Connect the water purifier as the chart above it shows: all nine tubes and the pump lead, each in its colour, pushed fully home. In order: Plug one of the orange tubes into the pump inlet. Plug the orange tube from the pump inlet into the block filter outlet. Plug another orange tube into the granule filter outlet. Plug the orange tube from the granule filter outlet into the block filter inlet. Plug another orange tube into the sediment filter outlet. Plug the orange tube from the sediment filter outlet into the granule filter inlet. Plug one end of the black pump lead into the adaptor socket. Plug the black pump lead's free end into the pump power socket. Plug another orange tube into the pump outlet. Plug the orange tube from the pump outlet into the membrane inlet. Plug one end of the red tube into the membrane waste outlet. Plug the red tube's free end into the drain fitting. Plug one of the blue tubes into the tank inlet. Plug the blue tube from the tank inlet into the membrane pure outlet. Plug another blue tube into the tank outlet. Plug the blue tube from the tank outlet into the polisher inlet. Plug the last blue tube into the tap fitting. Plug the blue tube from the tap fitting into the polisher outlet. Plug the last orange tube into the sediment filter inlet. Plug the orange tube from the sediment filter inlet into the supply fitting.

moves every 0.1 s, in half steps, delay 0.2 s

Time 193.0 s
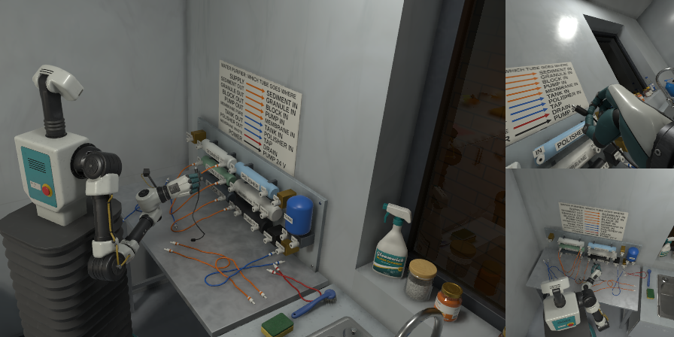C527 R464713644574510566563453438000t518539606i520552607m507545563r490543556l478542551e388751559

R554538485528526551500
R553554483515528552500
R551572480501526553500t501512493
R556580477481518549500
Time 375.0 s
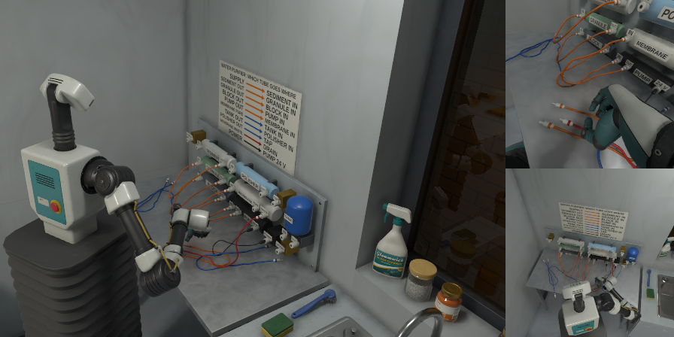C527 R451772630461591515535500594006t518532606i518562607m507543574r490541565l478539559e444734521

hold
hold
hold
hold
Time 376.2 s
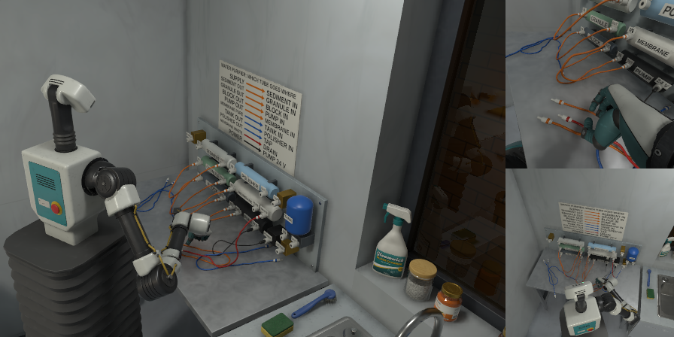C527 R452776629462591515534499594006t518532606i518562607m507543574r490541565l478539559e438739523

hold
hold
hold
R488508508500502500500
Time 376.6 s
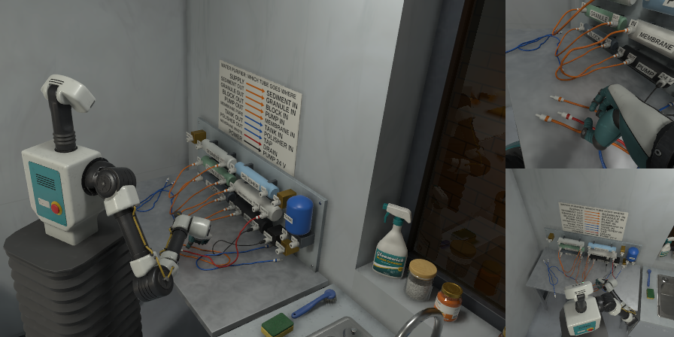C527 R452779629461591515535500594006t518532606i518562607m507543574r490541565l478539559e437740523

R477518511500504500500
R468528514500504500500
R466536515500504500500
R473540512498504500500
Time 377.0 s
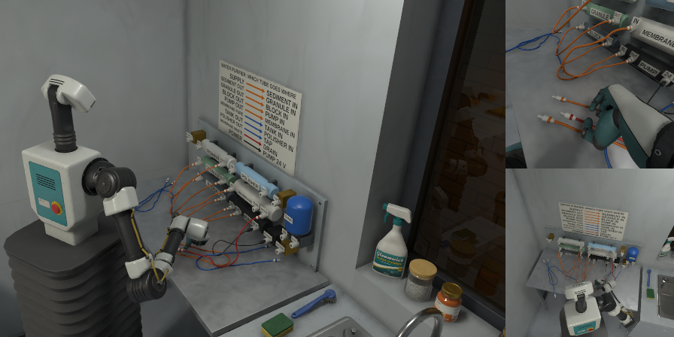C527 R448783631461591516537500593006t518532606i518562607m507543574r490541565l478539559e427746527

R479540510498504500500
R490532506
R495522503
hold
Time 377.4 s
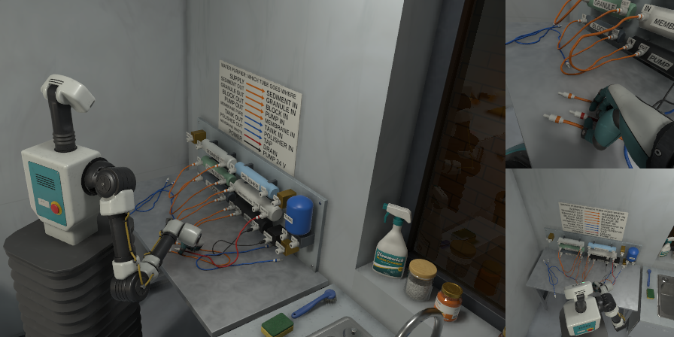C527 R444791633461591516539500592006t518532606i518562607m507543574r490541565l478539559e415751533

Rt500500501
R500502502
hold
Rt499500501
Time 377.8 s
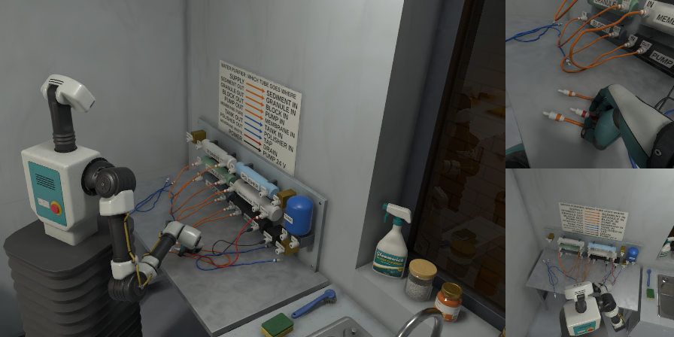C527 R444792633461591516539500592006t518532606i518562607m507543574r490541565l478539559e415751533

Rt499504501i500495501
hold
Ri501495500
Rt500503500i501494500
Ri500494500
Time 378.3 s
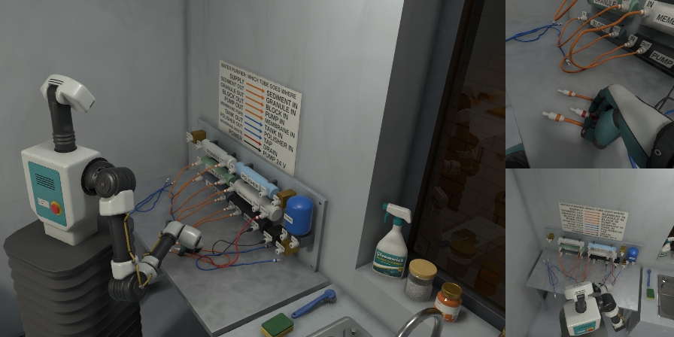C527 R444792633461591516539500592001t518534607i518558609m507543574r490541565l478539559e415751533

Rt499499499i500499499
Rt499505497i501494496m500500499r500500499l501500499
Rt500510495i502490494m500500497r500500497l501500497
Rt501512494i503488493
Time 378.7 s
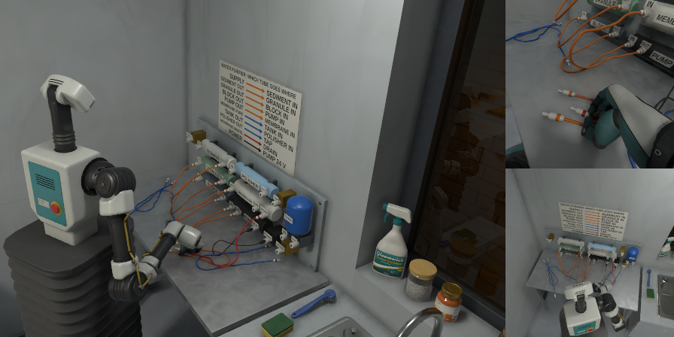C527 R444792633461591516539500592000t518534606i519555609m507543574r490541565l478539559e415751533

R498494502m500500497r500500497l501500497
R498488502m500500497r500500497
R500480502t500512494m500500497l500500498
R500472502m500500497r500500497l500500498
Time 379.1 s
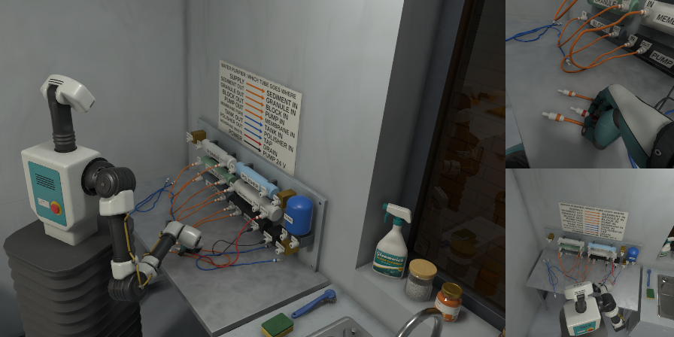C527 R444791633461591516539500592000t519535606i518555609m507544571r490541562l479539556e415751533

R498470502
R498470502m500500497r500501497l500501498
R498476502
R500484502m500500497
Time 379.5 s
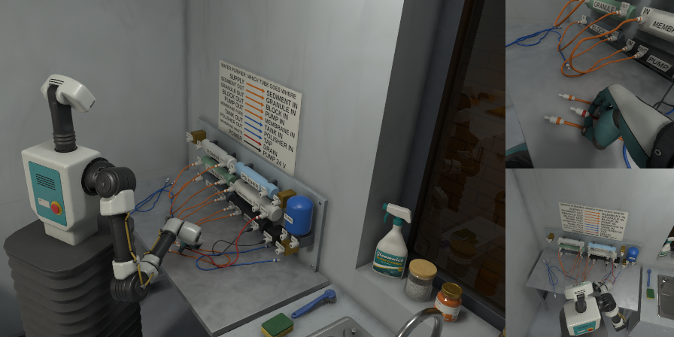C527 R444786633461591516539500592000t518535606i518555609m507544567r490540559l479539553e417750532

R500492502r499501499l500501499
hold
Rm500501499r500501499l500501499
hold
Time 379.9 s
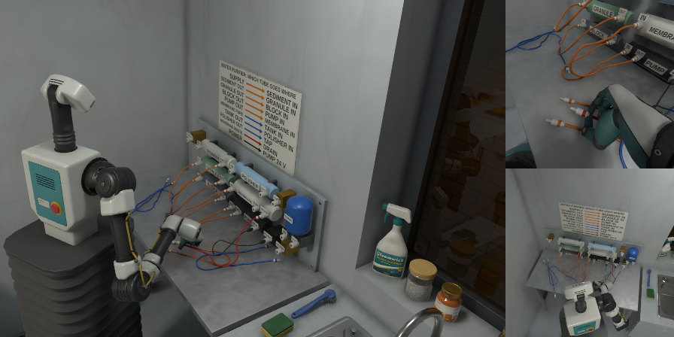C527 R444784633461591516539500592000t518535606i518555609m507544564r490542557l478541551e418750532

R500494502
R500474502503500497500
R504448499504500491500
R516420491501506484500
R534406485498512481500
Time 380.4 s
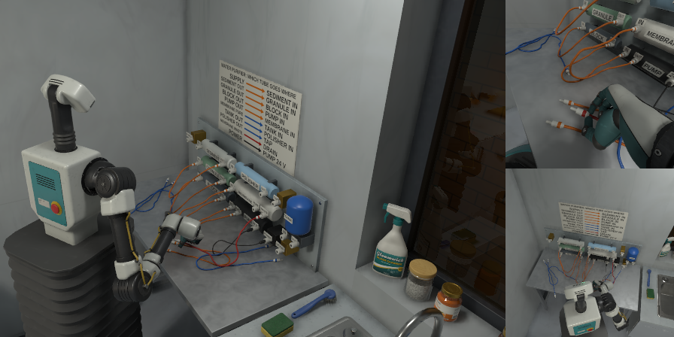C527 R444778633464592518539497592000t518535606i518555609m507545563r490542556l478541551e420749530

R557416475490524479500
R575436467484538480500
R583458465483550484500
R588474464486558487500
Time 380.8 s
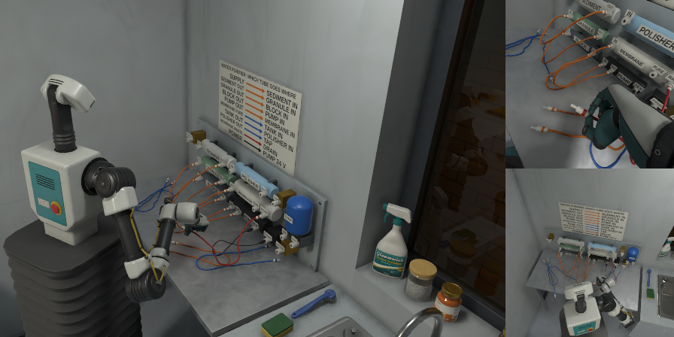C527 R459760626483597516558497581000t518537606i519553608m507545563r490542556l478541551e435741524

R585490465490562492500
R581502467495562495500
R576510470501562496500
R573516473502564498500
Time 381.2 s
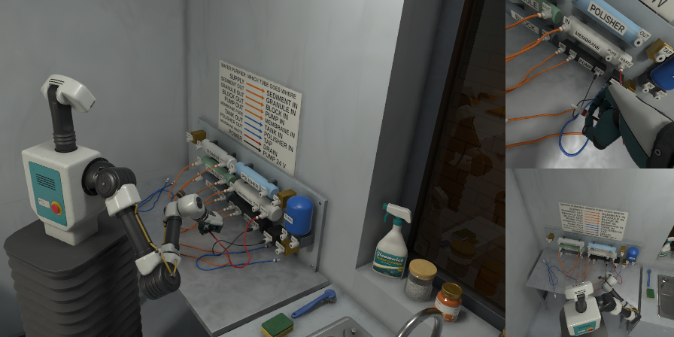C527 R476759619494599515585497553000t518537606i519553608m507545563r490542556l478541551e444735522

R571520475506564499500
R566522478509562498500
R564524479511562498500
R563526481513562497500
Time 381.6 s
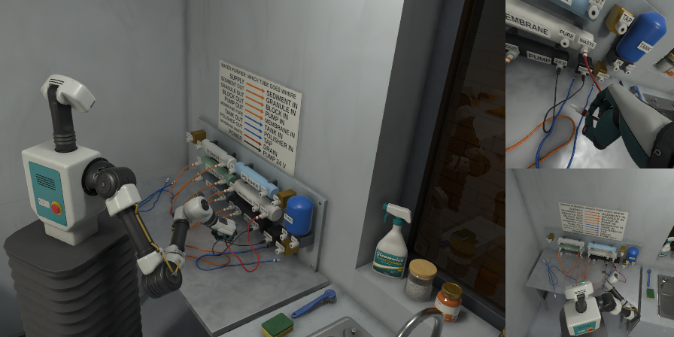C527 R491763614503598521599495510000t518537606i519553608m507545563r490542556l478541551e443738526

R563528483513562497500
R561530485513562497500
R562534487513562495500
R562536489513562495500
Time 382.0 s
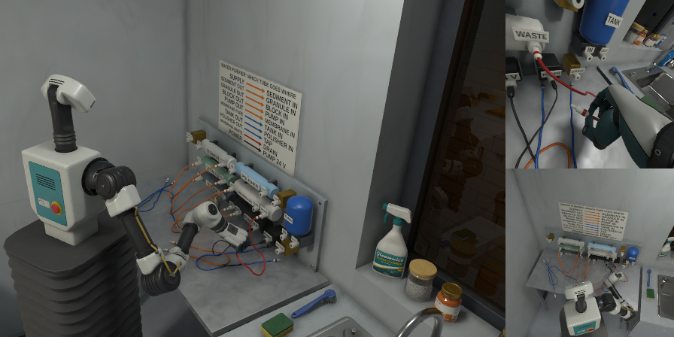C527 R508770609518595527591495458000t518537606i519553608m507545563r490542556l478541551e440743535

R560538497511560496500
R559538503511558498500
R545532508509548498500
R530522511504532499500
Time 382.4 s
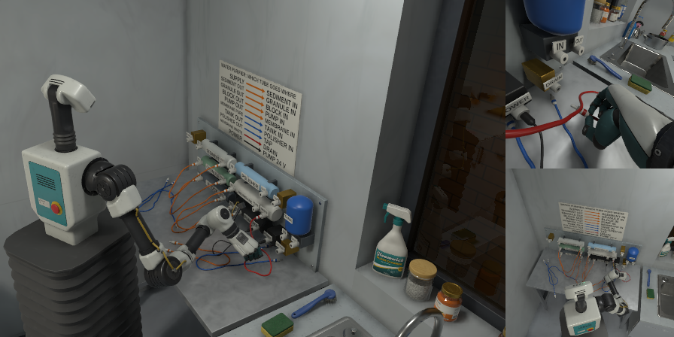C527 R520777609529592526568499427000t518537606i519553608m507545563r490542556l478541551e440747551

R520510513502516500500
R516500510t501508497i502492496m500501499r499501499
R511498506t500505498i501495497
R505496505
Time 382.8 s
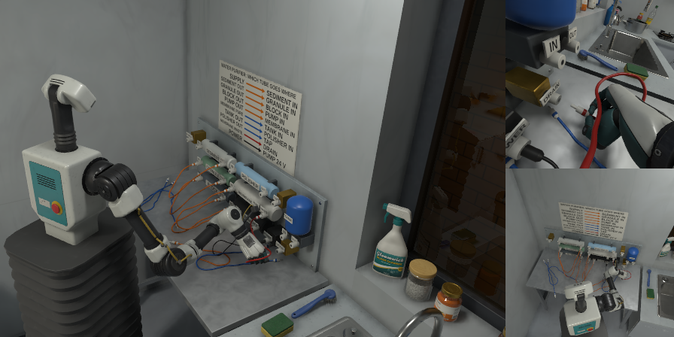C527 R526781611533591523556500417000t518537606i520553608m507545563r490543556l478541551e442747561

R502496502
Ri501494497
hold
hold
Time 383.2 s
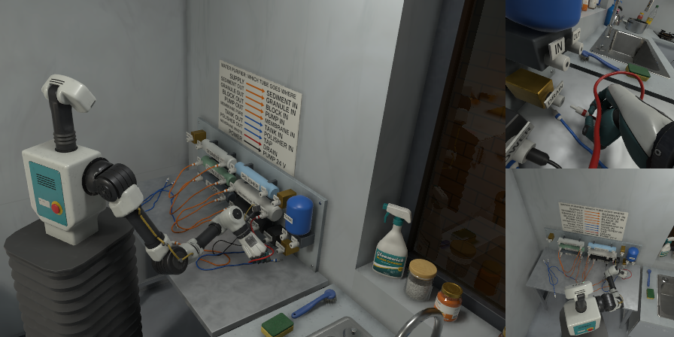C527 R527781611533591523556500417000t517536606i519553608m507546562r489543556l478542551e443747562

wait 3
R498496500
hold
hold
R504500501
R512502503
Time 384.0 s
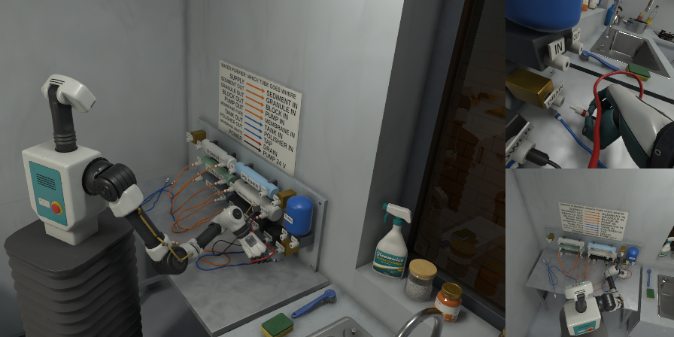C527 R527781611533591523556500417000t517536607i520553609m507546562r489543556l478542551e443747562

R515500507
R512496509
R510494508
R508494508
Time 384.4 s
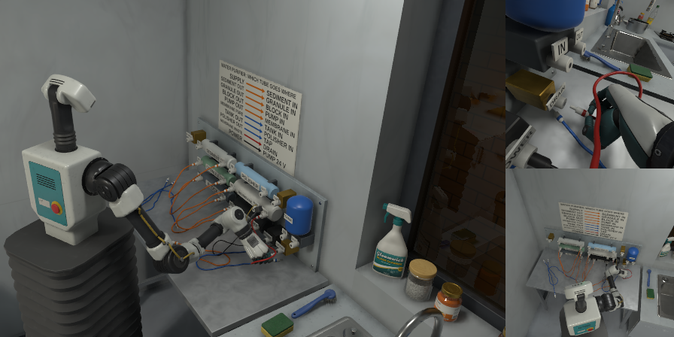C527 R530781612533591523556500417000t517536607i520553609m507546562r489543556l478542551e444746564

R507494508
R503496505
R502496502
Rt501506497i501493496
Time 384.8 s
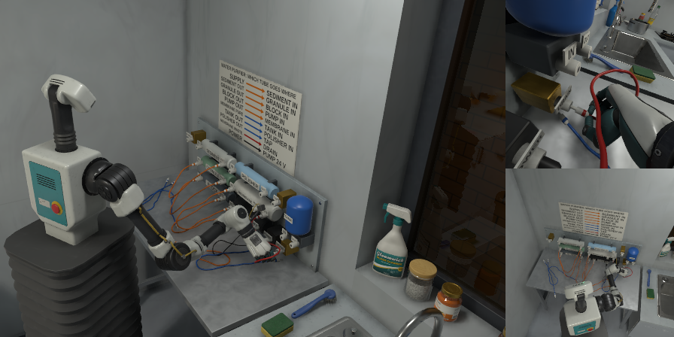C527 R532781614533591523556500417000t517536607i520553609m507546562r489543556l478542551e445746566

Rt501508496
Ri501491495
Rt501510495i501490494
Rt501511494i501489493
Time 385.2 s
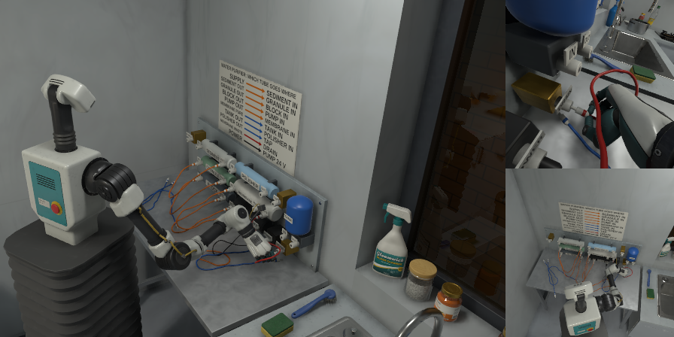C527 R532781614533591523556500417000t518536607i520553609m507546562r489543556l478542551e445746566

Rt502512493
hold
R502490502i501488492
R503486505
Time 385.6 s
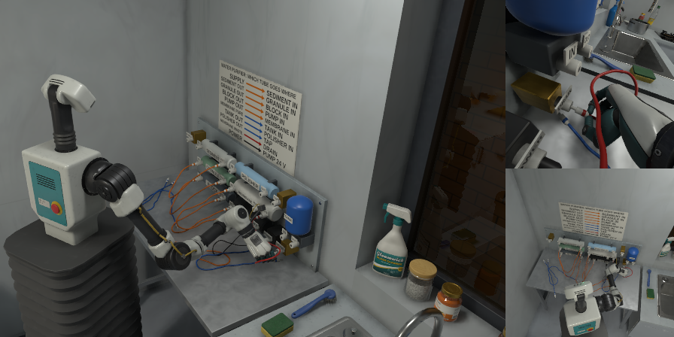C527 R532781613533591523556500417000t518536607i521553609m507546562r489543556l478542551e445746566

R503482505
R503482505
R505486505
R507488506
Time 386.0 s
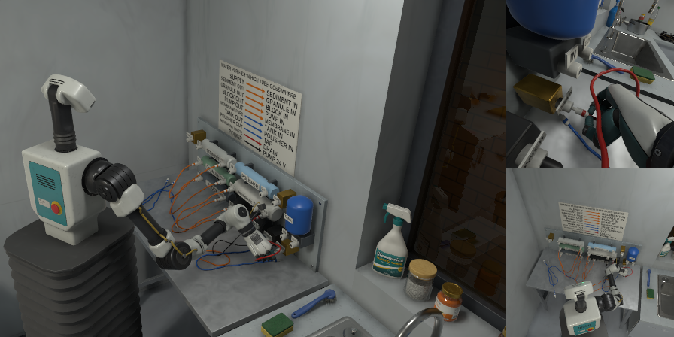C527 R532779614533592523556500417000t517536607i519553608m507546562r489543556l478542551e446745567

R508492508
R508496510
R507494514
R508490518
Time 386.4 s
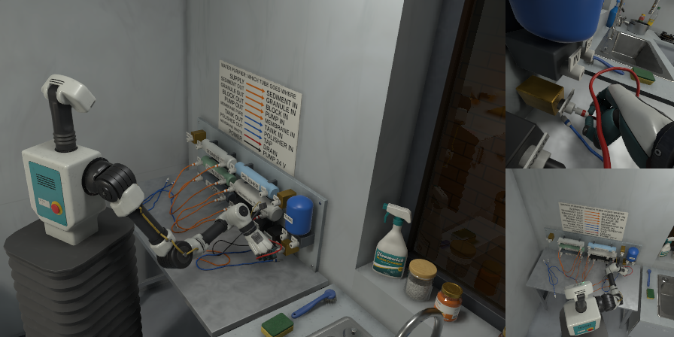C527 R533780615533592523556500417000t517536607i519553608m507546562r489543556l478542551e446745568

R512486519500500498500
R517484518
R519484514
R520486513
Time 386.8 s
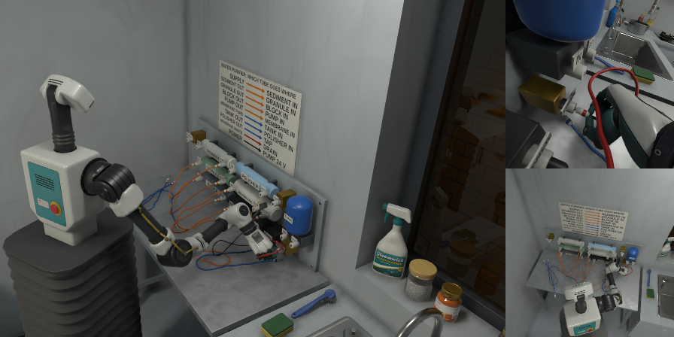C527 R534779615533592522556500417000t516537606i519554609m507546562r489543556l478542551e446744570

R514490509
R513490507
R505492503
R500492502
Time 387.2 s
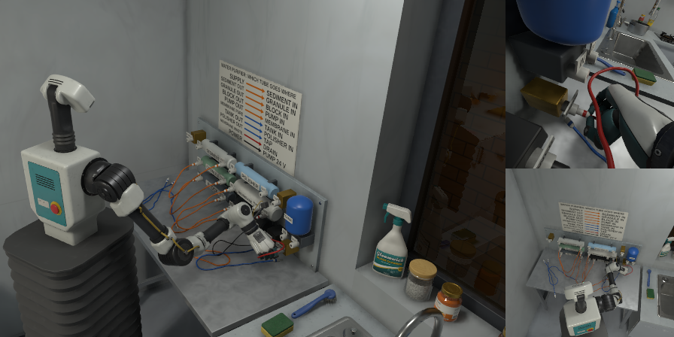C527 R534779615533592523556500417000t515536606i519553609m507546562r489543556l478542551e447744570

R496492501
R494492499
hold
hold
